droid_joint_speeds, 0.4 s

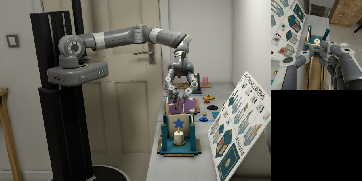R joints -68 86 -89 94 40 58 111, 719 31 177, 39 -63 -67, -80 -59 10, 16, tips 0 -21 176, 30 18 179, 0 19 178, -30 18 178. Torso joints 762. Base. Camera 1419 -973 568, -66 70 -28, 74 67 -7

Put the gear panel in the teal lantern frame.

[-0.09, 0.33, -0.16, -0.19, -0.25, 0.33, 0.53, 0.89, 0.000, 0.000, 0.000, 0.000, 0.000, 0.000, 0.000, 0.000, 0.000, 0.000, 0.000, 0.000, 0.000, 0.000, 0.000, 0.000]
